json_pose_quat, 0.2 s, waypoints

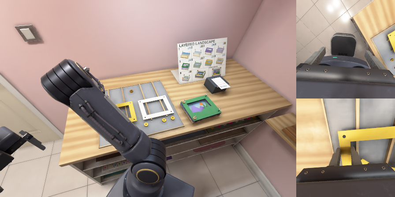R 455 -380 40, -1 0 -100, -75 -66 0, 27. L 377 -12 291, 0 0 -100, 0 -100 0, 110. Base. Head -64 48. Camera 7 -72 691, 29 -61 -74, -90 -43 0
{"right": {"position": [0.455, -0.380, 0.040], "rotation": [0.001, 0.910, -0.414, -0.002], "gripper": 0.027}, "left": {"position": [0.377, -0.012, 0.291], "rotation": [0.001, -1.000, 0.000, 0.001], "gripper": 0.110}, "base": [0.000, 0.000, 0.000], "head": [-1.126, 0.833]}

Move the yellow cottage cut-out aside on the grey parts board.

{"right": {"position": [0.456, -0.380, 0.030], "rotation": [0.001, 0.910, -0.414, -0.003], "gripper": 0.000}, "left": {"rotation": [0.001, -1.000, 0.000, 0.000]}, "head": [-1.123, 0.834]}
